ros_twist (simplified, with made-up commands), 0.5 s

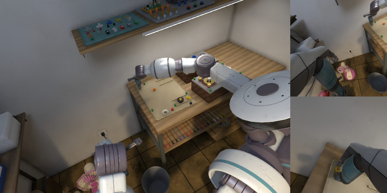R 1050 -111 25, 0 0 -100, 89 -45 0, 10, tips 21 37 154, 23 80 155, 9 54 93. L 513 456 293, 0 0 -100, -100 0 0, 119, tips 21 14 152, 30 -130 154, 6 -130 154. Base. Camera 130 503 944, 59 -42 -69, -69 -71 -16

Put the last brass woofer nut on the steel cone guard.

right_twist: {linear: {x: 0.000, y: 0.000, z: 0.000}, angular: {x: 0.00, y: 0.00, z: 0.00}}
right_gripper: {position: 0.000}
right_thumb: {thumb_x: 0.001, thumb_y: 0.012, thumb_z: -0.003}
right_index: {index_x: 0.002, index_y: -0.011, index_z: -0.003}
right_middle: {middle_x: 0.000, middle_y: -0.001, middle_z: -0.006}
left_twist: {linear: {x: 0.000, y: 0.000, z: 0.000}, angular: {x: 0.00, y: 0.00, z: 0.00}}
left_gripper: {position: 0.119}
left_thumb: {thumb_x: 0.000, thumb_y: 0.000, thumb_z: 0.000}
left_index: {index_x: 0.000, index_y: 0.000, index_z: 0.000}
left_middle: {middle_x: 0.000, middle_y: 0.000, middle_z: 0.000}
cmd_vel: {linear: {x: 0.000, y: 0.000}, angular: {z: 0.000}}
